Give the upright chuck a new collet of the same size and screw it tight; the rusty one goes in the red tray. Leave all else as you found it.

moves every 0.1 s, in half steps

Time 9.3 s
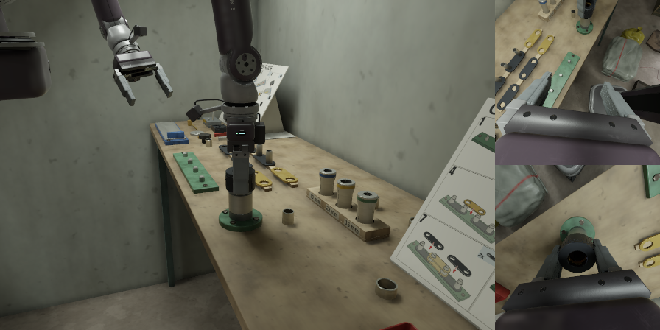C519 R498568415500600500486500599058e479443409 L440535481548574453423510437094e390429492

R496498498500380500500
R496498498500378500500
R496498498500378502500
R496498498500378502500
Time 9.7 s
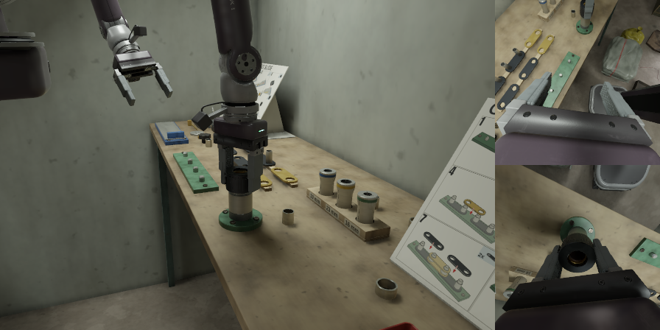C519 R498568415501600500414501550058e479443409 L440535481548574453423510437094e390429492

R496498498500380502500
R496498498500380502500
R496498498500380502500
R496498498500378502500
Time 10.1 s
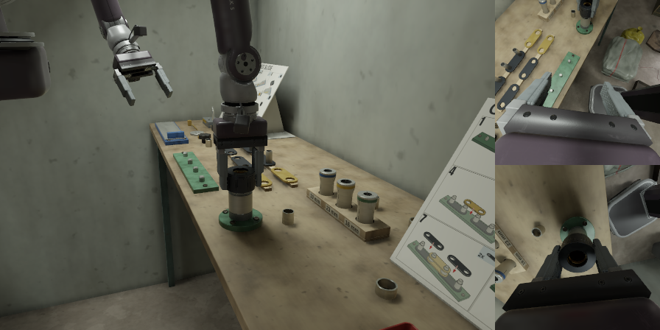C519 R498568415501600500406501465058e479443409 L440535481548574453423510437094e390429492

R496498498500378502500
R496498498500378502500
R496498498500380502500
R496498498498378502500
